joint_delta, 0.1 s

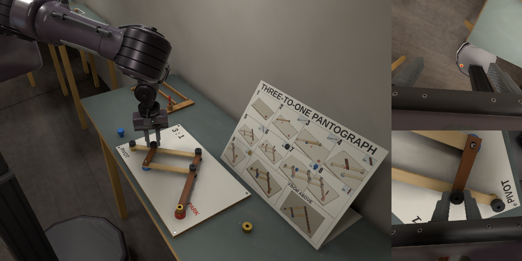R joints 56 77 -93 117 -59 -22 -103, 311 -321 58, 0 0 -100, -74 68 0, 23. L joints -29 130 34 116 -72 29 142, 429 292 354, 0 0 -100, 0 -100 0, 110. Torso joints 888. Base. Camera -227 -935 704, 63 50 -60, 61 -79 -1

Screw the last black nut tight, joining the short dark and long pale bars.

R479500522499498498757494 B500500500
